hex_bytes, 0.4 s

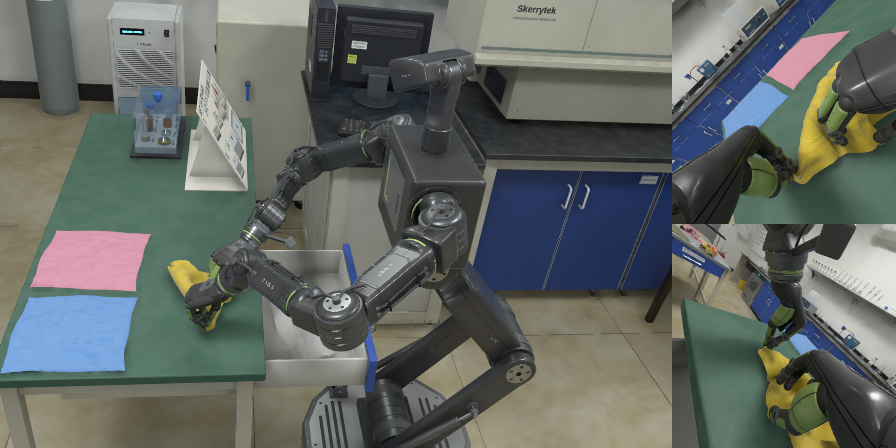R -175 1095 1330, -22 94 -26, -63 -34 -70, 30, tips 15 25 125, 24 69 125, 6 69 126, -10 40 66, -21 39 59. L -205 1088 1216, -1 100 1, 99 1 -16, 0, tips 14 -41 124, 26 -46 124, 7 -47 126, -10 -43 56, -22 -42 51. Base. Camera 1918, 5 55 84, 100 -9 0

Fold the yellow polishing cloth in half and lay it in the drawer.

800800800800800800A8A80080080080080080080080080080080080080080080079481180D800800800FFF800800800800800800800800800800800800800800800800800800
